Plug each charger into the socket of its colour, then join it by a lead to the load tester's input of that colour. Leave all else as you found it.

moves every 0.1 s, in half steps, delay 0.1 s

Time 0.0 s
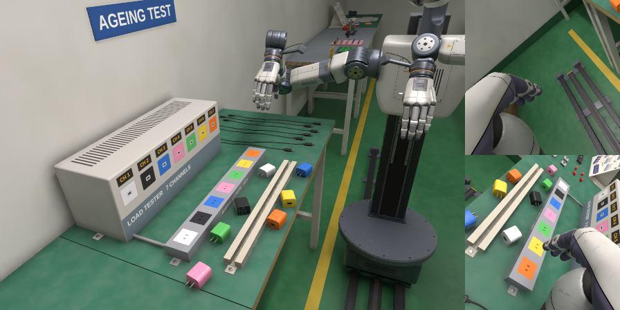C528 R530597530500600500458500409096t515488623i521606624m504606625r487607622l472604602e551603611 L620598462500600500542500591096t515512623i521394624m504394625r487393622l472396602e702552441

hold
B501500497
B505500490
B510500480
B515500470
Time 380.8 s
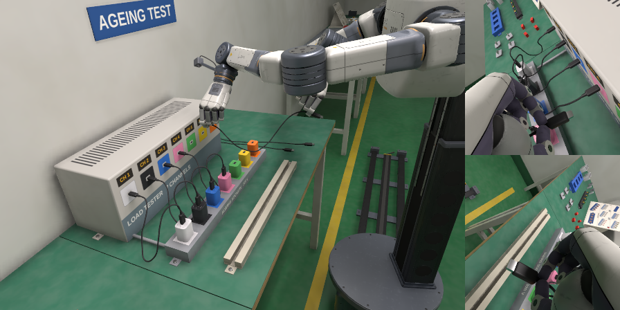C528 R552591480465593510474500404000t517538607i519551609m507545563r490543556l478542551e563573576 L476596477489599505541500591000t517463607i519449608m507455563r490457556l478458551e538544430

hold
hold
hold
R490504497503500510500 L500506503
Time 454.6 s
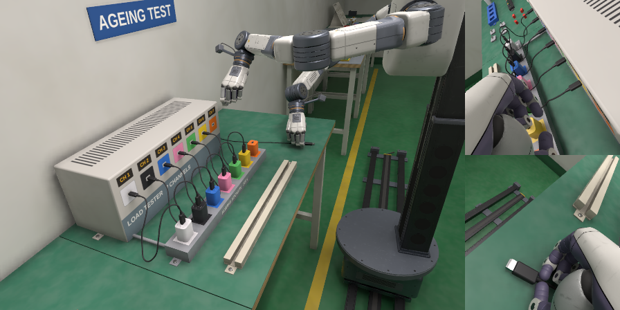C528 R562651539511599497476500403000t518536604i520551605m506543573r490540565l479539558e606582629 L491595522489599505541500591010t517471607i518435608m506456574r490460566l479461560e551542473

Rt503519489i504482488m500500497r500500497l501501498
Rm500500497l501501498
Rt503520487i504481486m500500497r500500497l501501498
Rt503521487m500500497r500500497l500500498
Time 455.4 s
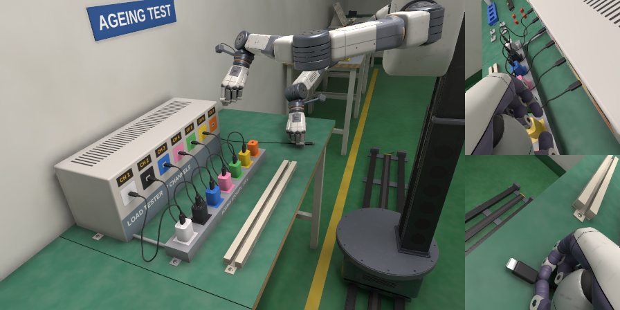C528 R562650539511599497476500403000t518537605i520551607m506543566r490540558l479540553e605582629 L491595522489599505541500591010t517471607i518435608m506456574r490460566l479461560e551542473

R504464498t503518489i504482487r499501499 L508526532
R513454490500508500500t502514492i503486491m500501498r499501498l500501498 L516546558
R531452476500520500500t501511494i502489493m500501498 L521562577
R549456460500530500500m500501499r500501499l500501499 L523570587
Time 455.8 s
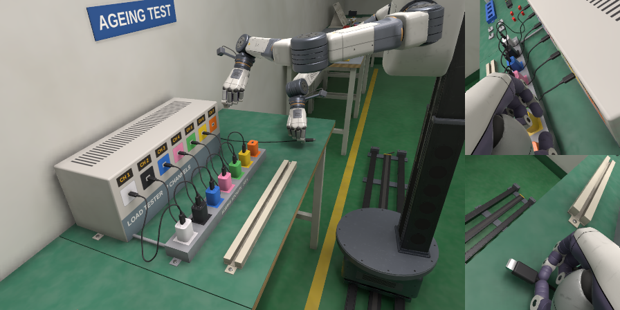C528 R563645538511599497475500403000t518537606i519550608m506544563r490541556l478541551e605579631 L492599527489599505541500591010t517471607i518435608m506456574r490460566l479461560e550545477

R559456450500536500500t502513493i503488492r500502500 L525574588500498500500e499538583
R562458447500540500500t502515492i503486490 L524578583e503538584
R562460447498540499500t502517490i503484488 L520582574e510540579
R554464454498536499500t503519488i504483486m500500501 L517588559e515544565
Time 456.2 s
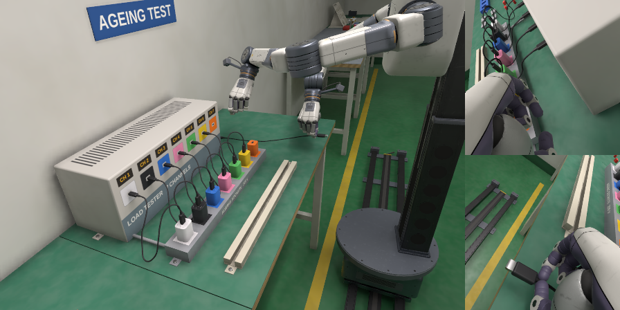C528 R573636530510599495454500411000t517537606i519550608m506545562r490543556l478542550e606580632 L497614544489599505540500592010t517471607i518435608m506456574r490460566l479461560e550553493

R542468462498530499500t503521486i505481484l500500501 L512594543
R528478474500520500500t503523484i505479482 L506590525
L503576512
Rt503519488i504482486m500500499 L502552504
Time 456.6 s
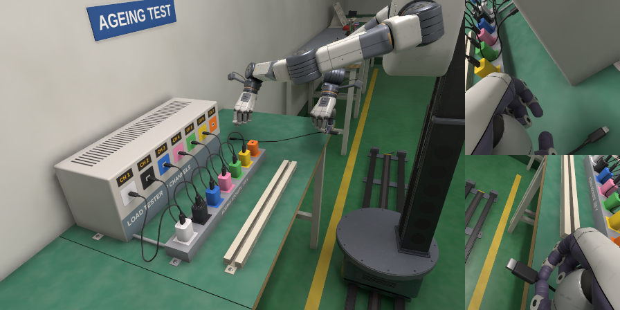C528 R582630522509599492437500423000t517537606i519551608m507545563r490543556l478542551e608586627 L499631553489599505540500592010t517471607i518435608m506456574r490460566l479461560e554562505

Rt502515491i503485489r500501499l500500499 L500526500
Rt501511494i502489492 L500506500
Rr500500499
Rl501500500
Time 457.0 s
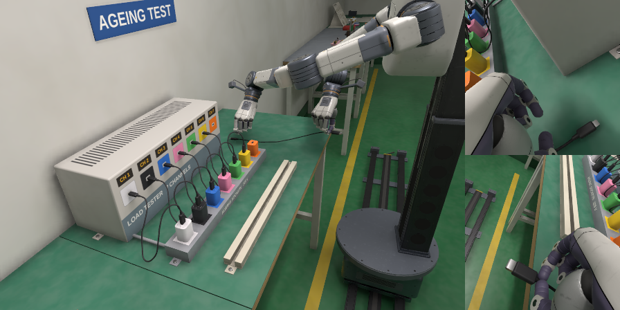C528 R582630522509599492436500423000t517537607i520551608m507545562r490544555l477542550e608586626 L499638554489599505540500591010t517471607i518435608m506456574r490460566l479461560e555565507

hold
hold
L490520515500492500500
L482542529500486500500
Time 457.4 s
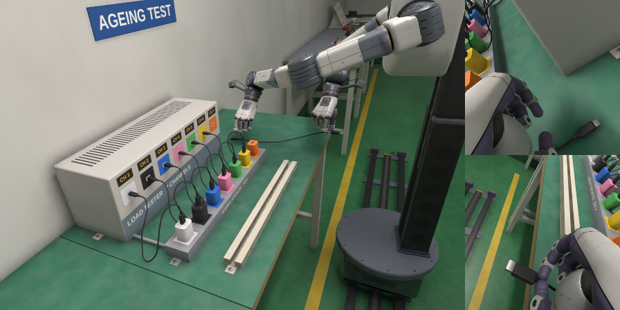C528 R582630522509599492436500423000t517537607i520551608m507545562r490544555l478542550e608586626 L500638554489599505540500591010t517471607i518435608m506456574r490460566l479461560e555565507

L483556535500484500500
L489552527499488502500
L495544513
L498532506500498503500
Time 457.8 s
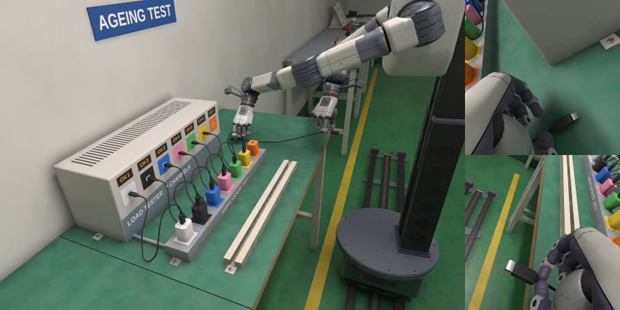C528 R582630522509599492436500423000t517537607i520551608m507545562r490544555l478542550e608586626 L497647559489599504532500595010t517471607i518435608m506456574r490460566l479461560e562569524

L498518499
hold
hold
hold
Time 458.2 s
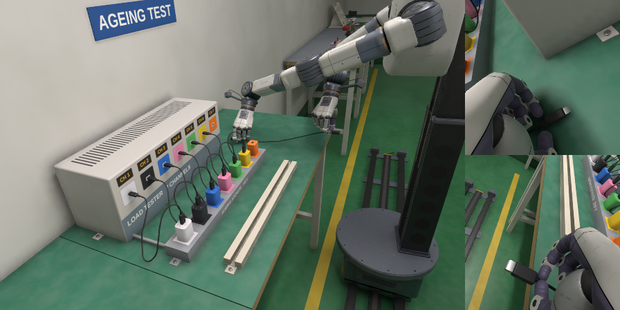C528 R583630522509599492436500423000t517537607i520551608m507545562r490544555l478542550e608586626 L496650560488599504531500595010t517471606i518436608m506456574r490460566l479461560e565571530

Lt500495500i500505500
hold
hold
Li500505501
hold
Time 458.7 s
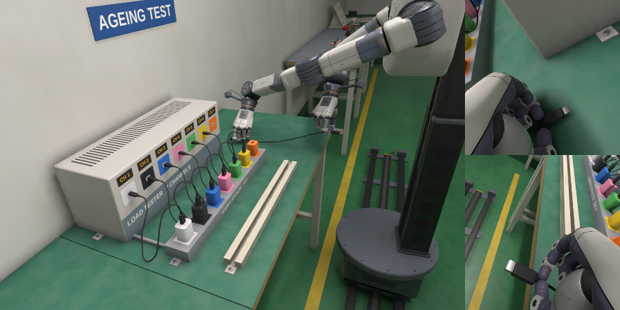C528 R583630522509599492436500423000t517537607i520551608m507545562r490544555l478542550e608586626 L496650560488599504531500595004t517467606i518440607m506456574r490460566l479461560e565571529

Lt500503501i500504501
Li500505500
hold
Li500504500
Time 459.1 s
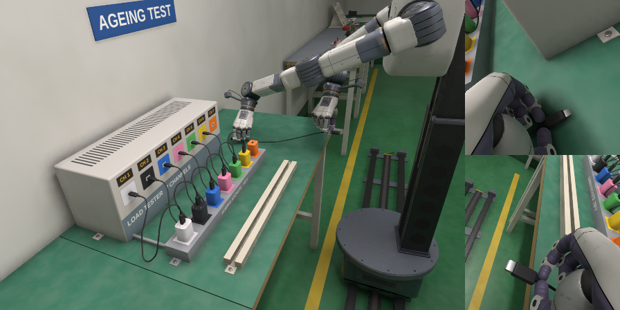C528 R583630522509599492436500423000t517537607i520551608m507545562r490544555l478542550e608586626 L496650559487599503531501595002t517467606i519444608m506456574r490460566l479461560e565571529

Lt501498499i501502499
Lt501489495i502510494m500500498r500500498l500500498
Lt503481490i504516488m500500497r500500497l501500497
Lt503479488i504518487
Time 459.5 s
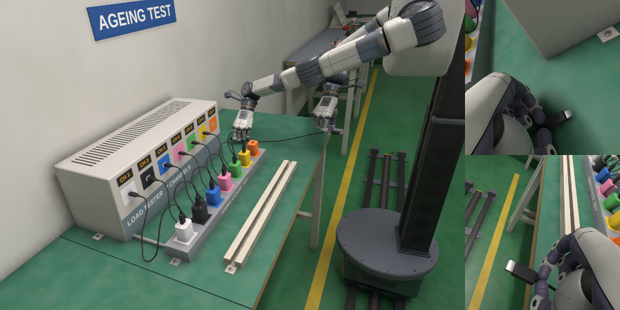C528 R583630522509599492436500423000t517537607i520551608m507545562r490544555l478542550e608586626 L496651560488599504531500595000t518466605i520447606m506456574r490460566l479461560e565571529

Lm500500497r500500497l501499497
Lt503481489i504517489m500500497r500500497
Lt503480488m500500497l500500498
Li504518487m500500497r500500497l500500498
